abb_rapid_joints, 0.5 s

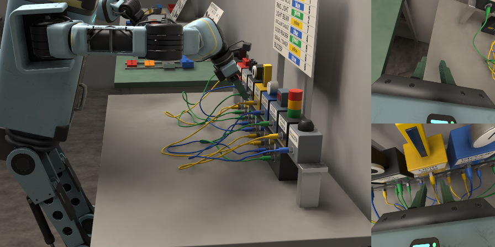R joints 108 29 -100 94 -118 71 72, 600 -125 168, 52 -1 -85, 1 -100 1, 33. L joints 111 108 -97 138 -112 62 37, 355 452 196, 56 2 -83, 2 -100 0, 33. Torso joints 486. Base. Camera 275 -1743 649, 8 94 -33, 100 -8 0
T_ROB_R: MoveAbsJ [108.0,28.8,-99.5,94.2,-118.1,70.5,71.9], vmax, fine, tool0;
T_ROB_R: g_MoveTo 33.4;
T_ROB_L: MoveAbsJ [110.7,107.8,-96.8,138.1,-112.2,61.7,36.7], vmax, fine, tool0;
T_ROB_L: g_MoveTo 32.7;
Set_torso [486.0];
Set_base [0.0,0.0,0.0];

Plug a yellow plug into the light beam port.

T_ROB_R: MoveAbsJ [114.2,38.7,-96.4,115.4,-106.0,81.6,77.9], vmax, fine, tool0;
Set_base [0.1,0.0,0.0];
